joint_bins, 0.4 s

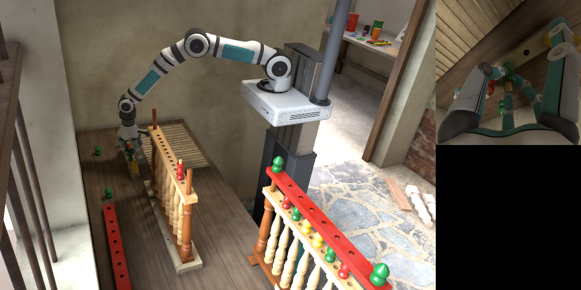R joints 17 71 68 0 41 -18, 675 -190 69, 0 0 -100, 100 1 0, 15, tips 0 -15 145, 97 -31 141, 9 12 146, -10 13 146, -100 -33 140. Torso joints 866. Base. Camera 890 1251 1004, -36 -77 -52, -92 38 7

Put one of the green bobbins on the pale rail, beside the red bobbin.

127 103 145 125 138 131 1 128 129 128 126 129 129 128 128 127 129 127 127 129 128 128 128 128 128 128
